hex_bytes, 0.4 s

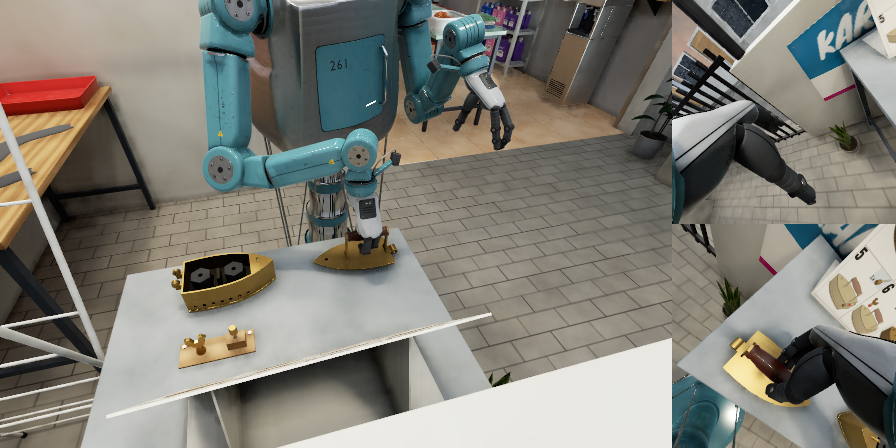R 60 546 605, -10 88 46, 20 47 -86, 33, tips 15 23 125, 21 71 125, 4 71 126. L 330 377 767, 0 100 0, -60 0 80, 96, tips 15 12 123, 21 -106 124, 4 -106 125. Base. Camera 618, -1 65 76, 100 1 0

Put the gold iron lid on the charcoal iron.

800800800800800800CEF80284F8018007BF8008007A3800800800800800800800000800800800800800800800800800800800800
